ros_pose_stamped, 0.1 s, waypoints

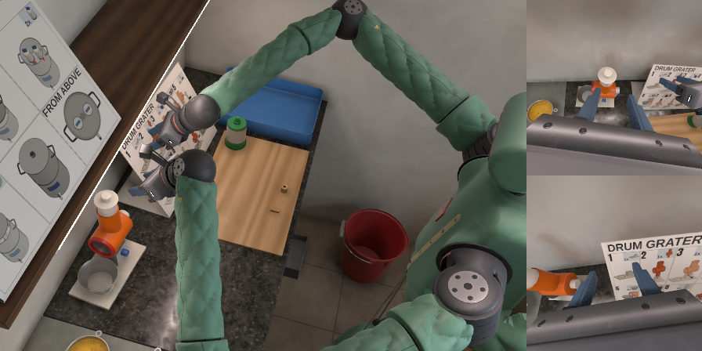R 958 50 292, 69 18 -70, 25 -97 0, 62. L 843 263 397, 71 -7 -70, -10 -100 -1, 46. Camera 356 923 1389, 19 -63 -76, -91 -40 10
right_pose: {position: {x: 0.9582, y: 0.0497, z: 0.2919}, orientation: {x: -0.915, y: -0.116, z: -0.383, w: 0.050}}
right_gripper: {position: 0.0624}
left_pose: {position: {x: 0.8430, y: 0.2628, z: 0.3973}, orientation: {x: 0.922, y: -0.047, z: 0.385, w: 0.016}}
left_gripper: {position: 0.0461}

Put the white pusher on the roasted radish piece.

right_pose: {position: {x: 0.9581, y: 0.0508, z: 0.2912}, orientation: {x: -0.916, y: -0.115, z: -0.381, w: 0.053}}
left_pose: {position: {x: 0.8374, y: 0.2608, z: 0.4026}, orientation: {x: 0.922, y: -0.047, z: 0.384, w: 0.016}}
